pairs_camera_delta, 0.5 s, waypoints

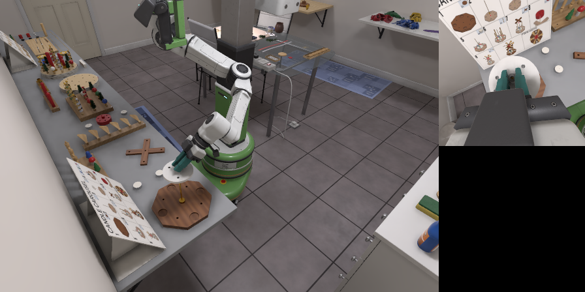R -162 78 1003, -68 70 23, -39 -61 69, 17. Base. Camera 1718, 1 -75 -66

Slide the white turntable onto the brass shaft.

position x=-1 y=+53 z=+46 rotation rx=-0.1 ry=-0.4 rz=-0.4 grip=-16 | base forward=+0 left=+0 turn_left=+0.0
